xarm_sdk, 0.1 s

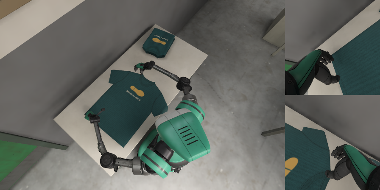R 643 -384 900, 5 15 -99, 100 -5 5, 54, tips 15 13 124, 21 81 125, 4 82 125, -12 82 122, -28 83 109. L 671 224 885, 0 1 -100, -100 0 0, 54, tips 15 -12 125, 21 -81 125, 4 -82 125, -12 -82 122, -28 -84 109. Base. Camera 100 247 2248, 24 -31 -92, -79 -62 0
right.set_servo_cartesian([643.3, -383.8, 899.6, 177.3, -9.0, 87.7])
right.set_gripper_position(478)
right.move_thumb(15.2, 12.6, 124.3)
right.move_index(20.9, 81.5, 125.5)
right.move_middle(4.2, 81.5, 125.3)
right.move_ring(-12.2, 81.9, 121.6)
right.move_little(-27.8, 83.3, 109.1)
left.set_servo_cartesian([671.4, 224.0, 885.4, -179.8, 0.3, -90.0])
left.set_gripper_position(478)
left.move_thumb(15.3, -12.3, 124.8)
left.move_index(20.8, -81.0, 125.5)
left.move_middle(4.3, -81.5, 125.4)
left.move_ring(-12.1, -81.9, 121.5)
left.move_little(-27.5, -84.1, 109.2)
base.move(0.0, 0.0, 0.0)

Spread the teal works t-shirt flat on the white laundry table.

right.set_servo_cartesian([660.1, -374.0, 910.5, 178.9, -4.1, 89.2])
right.move_thumb(15.4, 12.0, 124.4)
right.move_index(20.9, 80.6, 125.6)
right.move_ring(-12.2, 81.1, 121.6)
right.move_little(-27.9, 82.9, 109.0)
left.set_servo_cartesian([671.3, 224.2, 885.6, -179.8, 0.2, -90.0])
left.set_gripper_position(482)
left.move_thumb(15.4, -12.0, 124.8)
left.move_index(20.7, -81.2, 125.5)
left.move_middle(4.3, -81.7, 125.4)
left.move_ring(-12.2, -81.7, 121.5)
left.move_little(-27.7, -84.2, 108.9)
base.move(-0.2, 0.0, 0.0)
